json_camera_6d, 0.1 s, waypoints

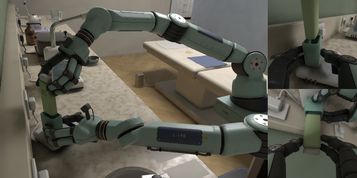R -265 -15 686, -52 81 -29, 79 32 -52, 45, tips 0 -35 176, 15 32 178, -15 32 178. L -262 125 741, -92 0 40, 37 -41 84, 38, tips 0 33 177, 15 -27 178, -15 -29 178. Camera 1398, 6 -89 -46
{"right": {"position": [-0.265, -0.015, 0.686], "rotation": [0.330, 0.495, 0.804, 0.791, 0.320, -0.522], "gripper": 0.045, "thumb": [0.000, -0.035, 0.176], "index": [0.015, 0.032, 0.178], "middle": [-0.015, 0.032, 0.178]}, "left": {"position": [-0.262, 0.125, 0.741], "rotation": [-0.167, -0.913, -0.373, 0.367, -0.408, 0.836], "gripper": 0.038, "thumb": [0.000, 0.033, 0.177], "index": [0.015, -0.027, 0.178], "middle": [-0.015, -0.029, 0.178]}}

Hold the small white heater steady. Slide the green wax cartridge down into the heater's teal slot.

{"right": {"position": [-0.265, -0.007, 0.690], "rotation": [0.344, 0.502, 0.794, 0.770, 0.332, -0.544], "gripper": 0.030, "thumb": [0.000, -0.020, 0.172], "index": [0.015, 0.020, 0.174], "middle": [-0.015, 0.019, 0.174]}, "left": {"position": [-0.262, 0.126, 0.741], "rotation": [-0.176, -0.911, -0.374, 0.363, -0.413, 0.835], "gripper": 0.024, "thumb": [0.000, 0.016, 0.171], "index": [0.015, -0.015, 0.174], "middle": [-0.015, -0.017, 0.175]}}
